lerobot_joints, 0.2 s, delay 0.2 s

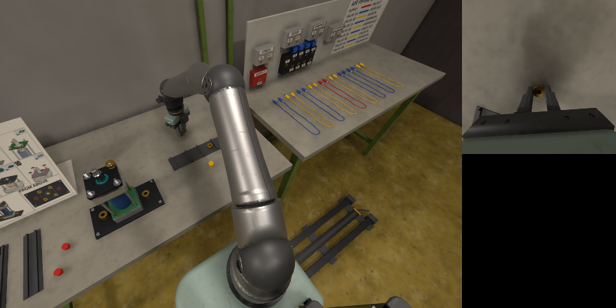R joints 20 56 27 73 -27 57 -19, 678 -46 18, 0 0 -100, 51 -86 0, 23. Torso joints 534. Base. Camera -3 110 679, 53 -33 -78, -53 -85 0
{"j1.pos": 19.8, "j2.pos": 56.1, "j3.pos": 27.5, "j4.pos": 73.1, "j5.pos": -27.0, "j6.pos": 57.1, "j7.pos": -19.1, "grip.pos": 21, "t1.pos": 533.7, "forward.pos": 0.0, "left.pos": 0.0, "turn_left.pos": 0.0}

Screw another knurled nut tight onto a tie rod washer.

{"j1.pos": 19.9, "j2.pos": 55.0, "j3.pos": 27.8, "j4.pos": 72.9, "j5.pos": -26.4, "j6.pos": 58.4, "j7.pos": -19.4, "grip.pos": 0, "t1.pos": 533.8, "forward.pos": 0.0, "left.pos": 0.1, "turn_left.pos": 0.0}
